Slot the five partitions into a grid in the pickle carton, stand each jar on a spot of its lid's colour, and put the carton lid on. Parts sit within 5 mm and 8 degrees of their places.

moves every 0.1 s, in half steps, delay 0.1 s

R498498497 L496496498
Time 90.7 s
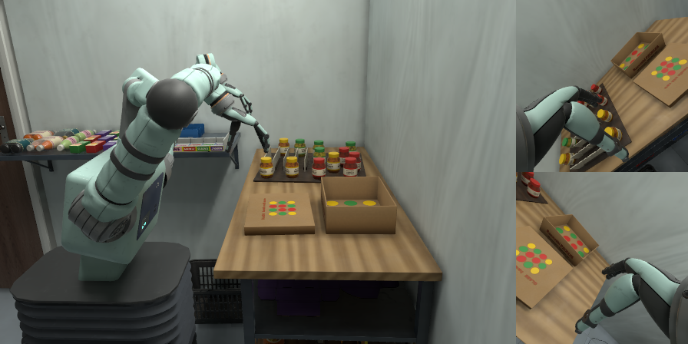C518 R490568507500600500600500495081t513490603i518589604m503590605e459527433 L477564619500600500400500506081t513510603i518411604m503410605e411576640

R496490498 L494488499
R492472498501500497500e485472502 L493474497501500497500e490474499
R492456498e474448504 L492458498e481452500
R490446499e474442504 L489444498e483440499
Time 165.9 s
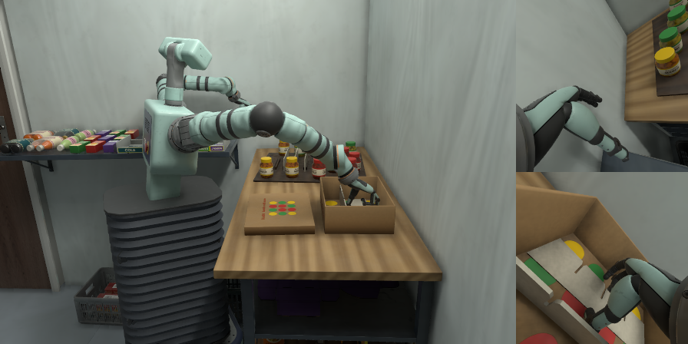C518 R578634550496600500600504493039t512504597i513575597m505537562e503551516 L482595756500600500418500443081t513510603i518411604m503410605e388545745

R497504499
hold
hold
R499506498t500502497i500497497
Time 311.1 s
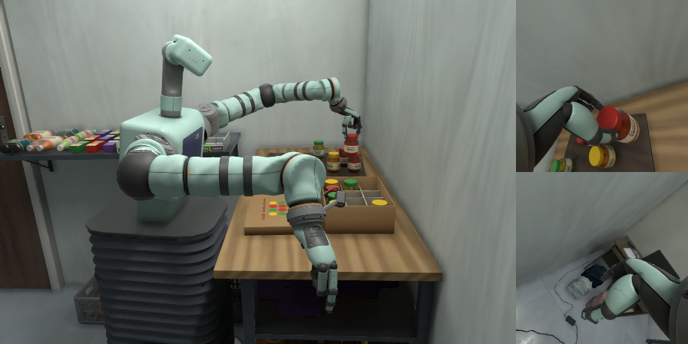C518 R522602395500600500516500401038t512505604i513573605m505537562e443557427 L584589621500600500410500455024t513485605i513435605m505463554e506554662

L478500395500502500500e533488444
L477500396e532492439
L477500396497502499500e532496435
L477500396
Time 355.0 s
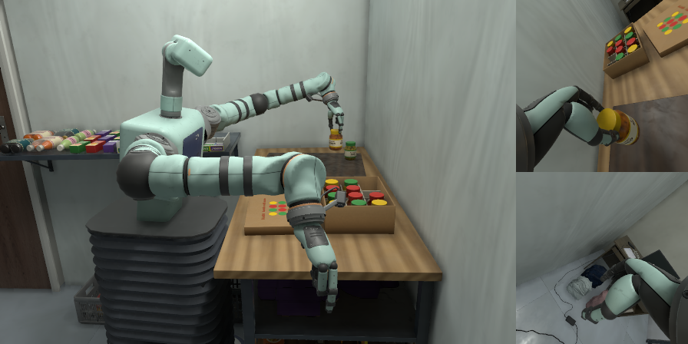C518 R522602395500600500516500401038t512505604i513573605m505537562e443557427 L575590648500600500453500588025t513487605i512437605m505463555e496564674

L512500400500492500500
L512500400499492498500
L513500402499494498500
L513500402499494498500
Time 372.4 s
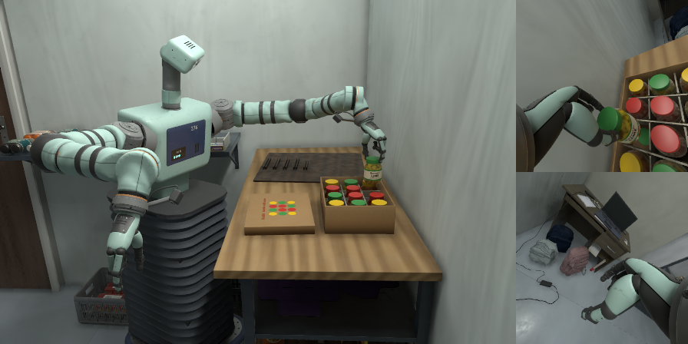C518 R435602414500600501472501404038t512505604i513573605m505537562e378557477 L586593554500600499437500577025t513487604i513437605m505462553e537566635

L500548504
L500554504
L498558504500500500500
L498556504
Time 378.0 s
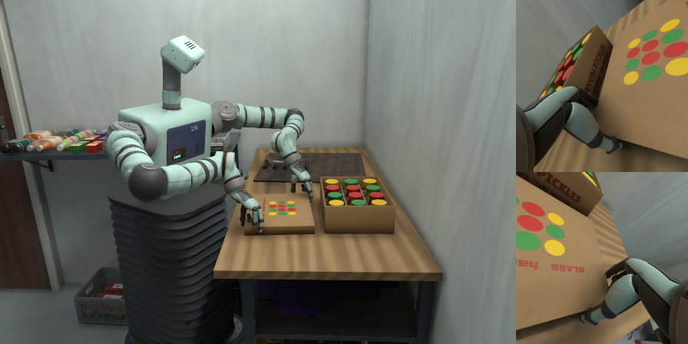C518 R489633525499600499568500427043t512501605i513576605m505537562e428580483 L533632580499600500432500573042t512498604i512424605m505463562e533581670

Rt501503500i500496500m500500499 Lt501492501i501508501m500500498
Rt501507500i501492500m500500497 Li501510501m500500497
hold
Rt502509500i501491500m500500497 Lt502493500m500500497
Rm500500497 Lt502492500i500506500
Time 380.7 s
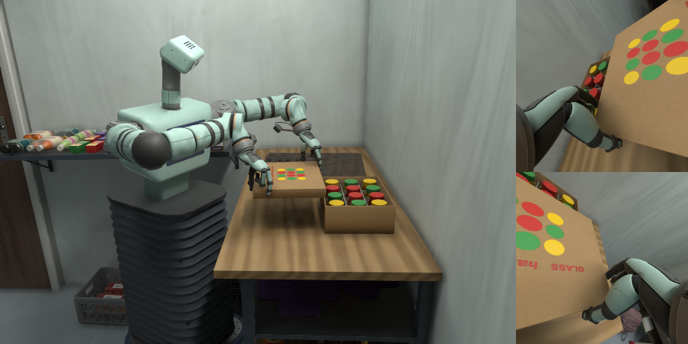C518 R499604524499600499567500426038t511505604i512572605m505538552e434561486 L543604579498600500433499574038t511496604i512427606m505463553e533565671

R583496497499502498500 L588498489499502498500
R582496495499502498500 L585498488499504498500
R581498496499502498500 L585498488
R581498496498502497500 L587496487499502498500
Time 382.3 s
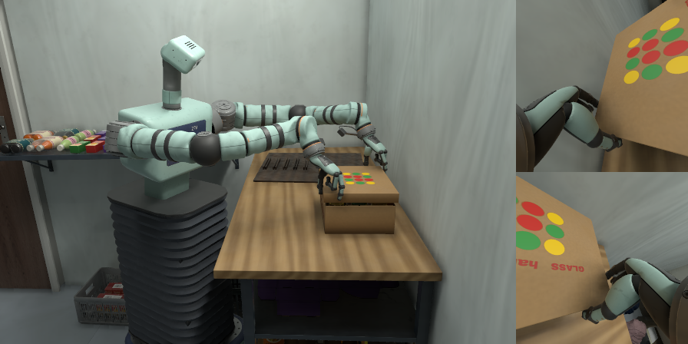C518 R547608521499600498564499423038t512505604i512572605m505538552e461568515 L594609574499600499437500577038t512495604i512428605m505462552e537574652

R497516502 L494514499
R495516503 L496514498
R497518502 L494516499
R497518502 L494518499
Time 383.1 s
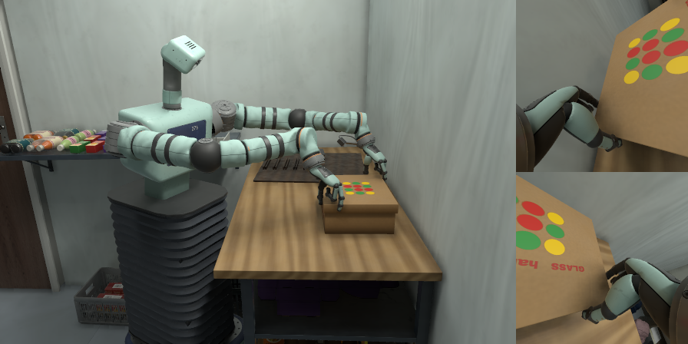C518 R547617521499600499563500423038t512505604i512572605m505538552e461573514 L594617574500600498437501577038t512495604i512428605m505462552e537578653

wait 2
Rt502505500i501494500 Lt502494500i501505500
Rt500502500i500498500 Lt501498500i501502500
Rt500499500i500501500 Lt500501500i500499500
Rt500499500i500501500 Lt500501500i500499500
Rt501498500i501501500 Lt501502500i500498500
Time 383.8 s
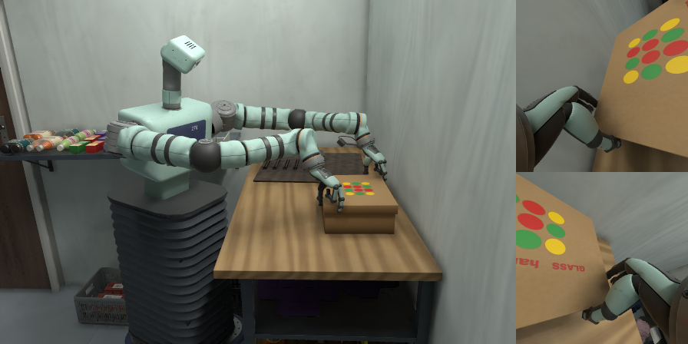C518 R547617521499600499563500423039t511505604i511574605m505538552e461574515 L594617574499600498437501577038t510495604i511427605m505462552e537579653

Rt501497500i501502500 Lt501502500i500498500
Rt501494500i501506500m500500501 Lt502506500i501494500m500500502
R496492500t501489500i501512500m500499505 L497492499t503512500i502488500m500501505
R496472500t501488499i502516497 L498472501t504516498i502487499
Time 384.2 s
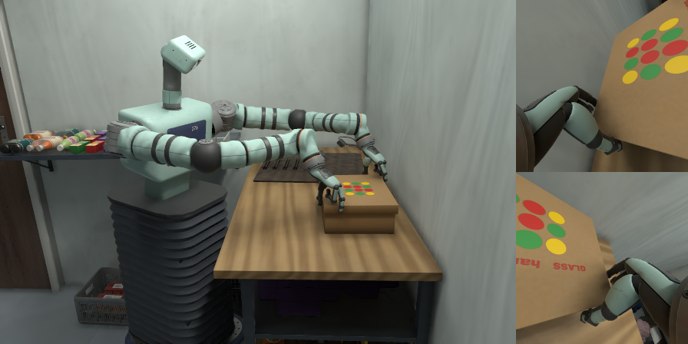C518 R547617522499600499563500423046t512500604i512579605m505538553e461574515 L594617574499600498437501577046t511500604i511422605m505462553e537579653

R496450500i501509498m500500505 L497450502t502509499m500500505
R492432503i500502499m500500505 L490432504m500500505
R482424509 L482424509t499499500
R460430526m500499504 L460428526m500501503e498460534
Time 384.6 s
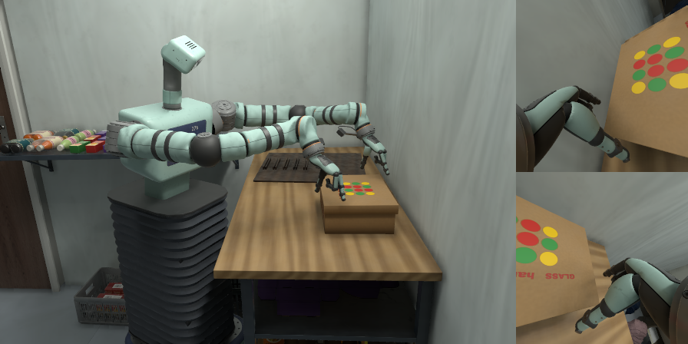C518 R547606522499600499564500423060t513490603i513587604m505537560e461569514 L593606574499600498437501577061t513511603i513412604m505463560e537574653

R437438543 L437438543
R422450552i500503499 L423450554m500500501
R418462554 L420460556
R432474546 L434472545
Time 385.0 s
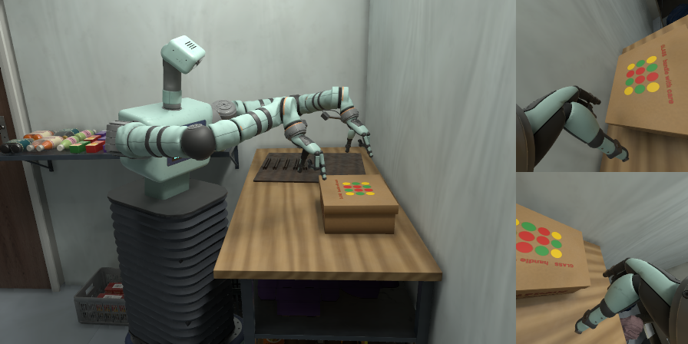C518 R533594532500600499564499423060t513489603i512587605m505536563e457562508 L579594584500600498437502577060t512510603i513412604m505464562e535566667

R453482530 L453482530
R475490513 L475490516
R490496504
hold
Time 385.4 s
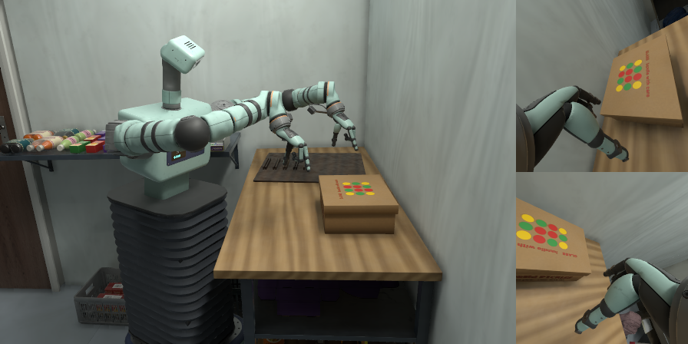C518 R525591537500600499564499423060t513489603i512588604m505536563e454556506 L571591590500600498437501577060t512510603i513412604m505463562e531562677

R497498499500500500500
hold
hold
hold
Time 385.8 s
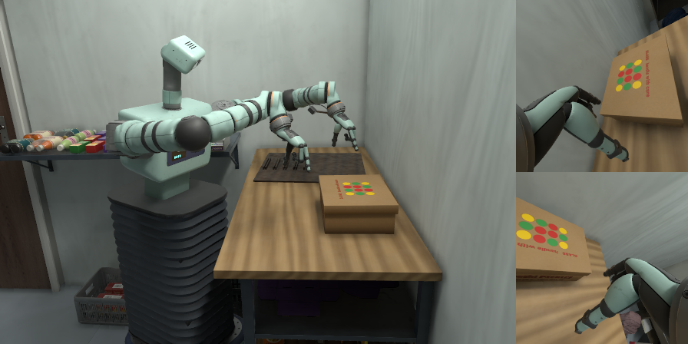C518 R525591537500600499564499423060t513489603i512588604m505536563e454556506 L571591590499600498437501577060t512510603i513412604m505463562e531561677

hold
hold
hold
hold
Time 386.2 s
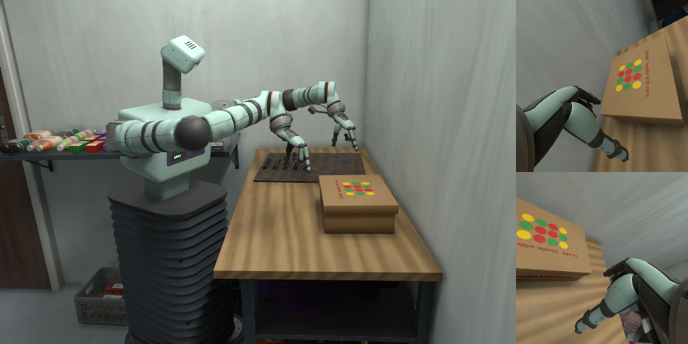C518 R525591537500600499564499423060t513489603i512588604m505536563e454556506 L571591590499600498437501577060t512510603i513412604m505463562e531561677

hold
hold
hold
hold
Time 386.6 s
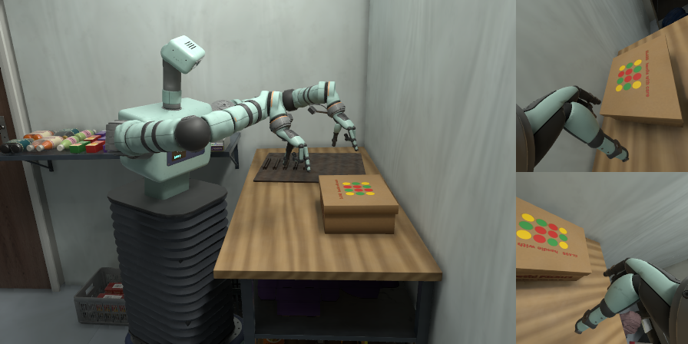C518 R525591537500600499564499423060t513489603i512588604m505536563e454556506 L571591590499600498437501577060t512510603i513412604m505463562e531561677

done
